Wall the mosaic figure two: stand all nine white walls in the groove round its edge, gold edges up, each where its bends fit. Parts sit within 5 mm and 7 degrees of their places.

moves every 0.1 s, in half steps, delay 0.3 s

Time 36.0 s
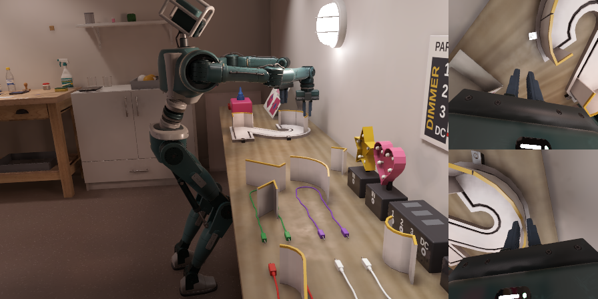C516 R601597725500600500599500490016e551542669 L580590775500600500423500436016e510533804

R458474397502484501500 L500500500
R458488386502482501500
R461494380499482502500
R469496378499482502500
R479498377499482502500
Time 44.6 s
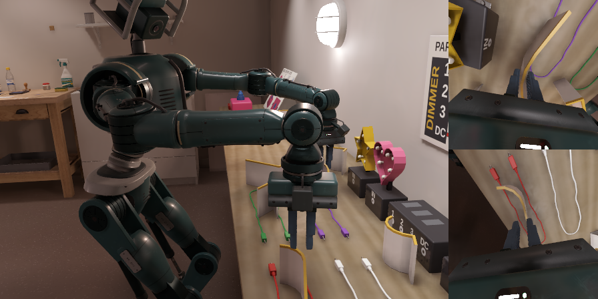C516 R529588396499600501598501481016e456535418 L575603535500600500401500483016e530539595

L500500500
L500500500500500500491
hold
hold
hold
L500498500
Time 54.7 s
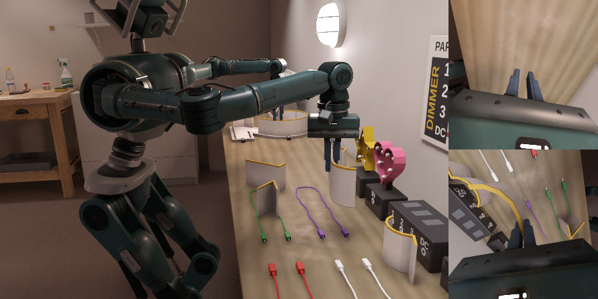C516 R558575459499600500403499523005e487533440 L551583635500600500600500492016e485531672

L484500396500568500500
L484500396500566500500
L484500396499568502500
L484500396499568502500
L483500395498568499500
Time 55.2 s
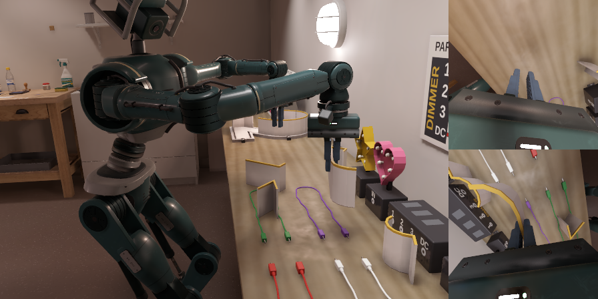C516 R558575459499600499403499523005e487532440 L547583606501600500575500434016e498530665

L484500396498568499500e557496433
L485500394500568500500e558494424
L486500397500566500500e552496422
L484500396500568500500e547498419
L484500396498568499500e542496411
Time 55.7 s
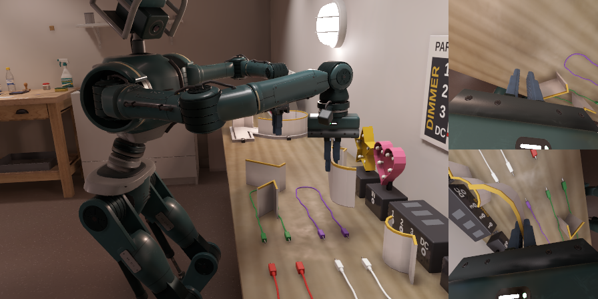C516 R558575459499600499403499523005e487532440 L543583578500600500520500402016e514529649

L484500396497568501500e536498410
L484500396500568500500e531500403
L484500396500568500500e524498403
L484500396498568499500
L486500397498568499500
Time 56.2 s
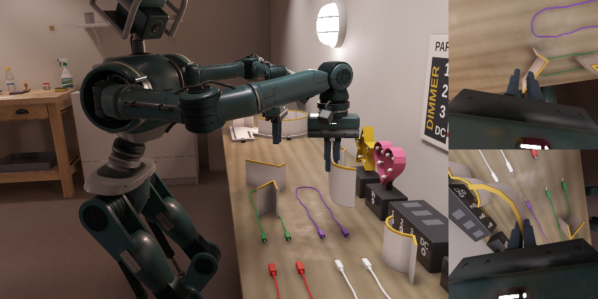C516 R558575459499600499403499523005e487532440 L539583550500600500457500410016e526528626

L484500396500568500500
L484500396500568500500
L484502393498566499500
L485506391498562499500e477500392
L485518391498550499500
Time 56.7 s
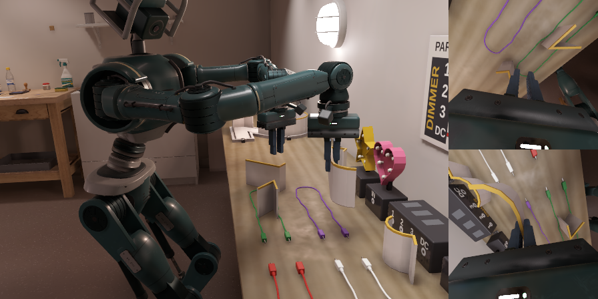C516 R558575459499600499403499523005e487532440 L535583521500600501412500453016e530529598

L485532398498534499500
L491544433498518499500
L496546470500508500500
L501530494
L501512498
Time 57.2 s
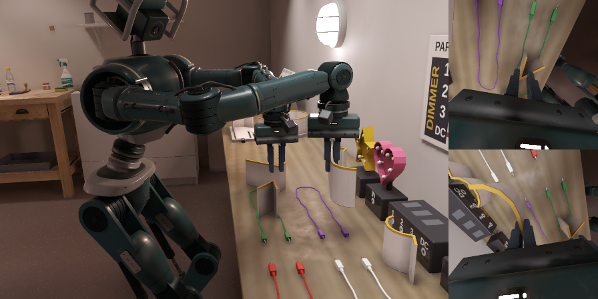C516 R558575459499600500403499523005e487533440 L531588493500600500400500497016e523531569

hold
hold
L501514503
L503530504
L503544504
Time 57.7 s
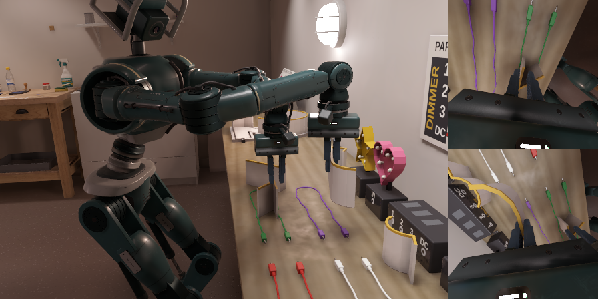C516 R558575459499600500403499523005e487533440 L531593491500600501400500499016e521535565

L502548501498500499500e499516502
L499544502e498518499
L500532500500500500491e496514498
L500518500e497510496
hold
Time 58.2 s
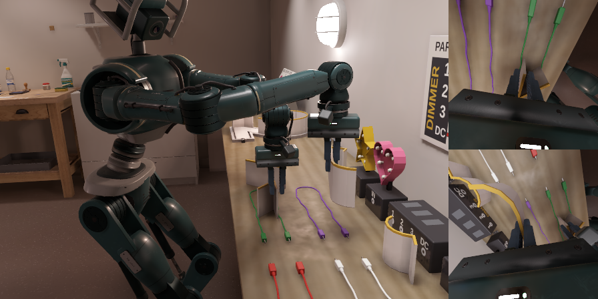C516 R558575459499600500403499523005e487533440 L531603492500600500400500499016e521539565

L500500500
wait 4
L500496500
L500482500
L500460500
L500430500
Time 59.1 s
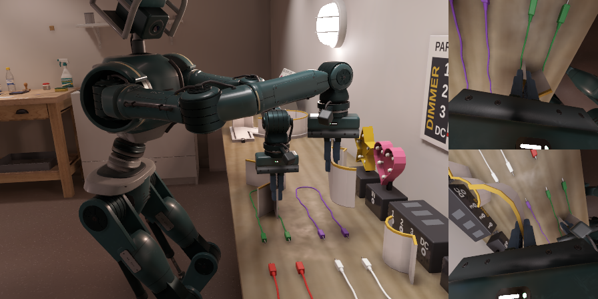C516 R558575459499600500403499523005e487532440 L531606492500600500400500499005e521541565

L500406500
L500398500
L496402503e501442507
L485422519
R500498504 L472446539
